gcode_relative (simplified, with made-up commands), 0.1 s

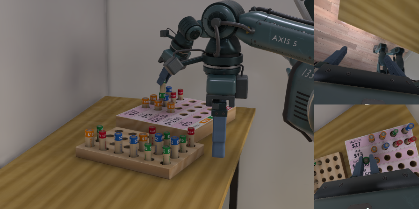R 522 -384 164, 43 -21 -87, -45 -89 0, 17. L 328 432 264, 0 0 -100, 0 -100 0, 110. Base. Camera 328 1312 583, 12 -95 -28, -99 -13 0

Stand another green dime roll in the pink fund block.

T1 G91 G1 X-12.1 Y-17.9 Z-2.7 A-0.1 B0.1 C-1.0 S0.0
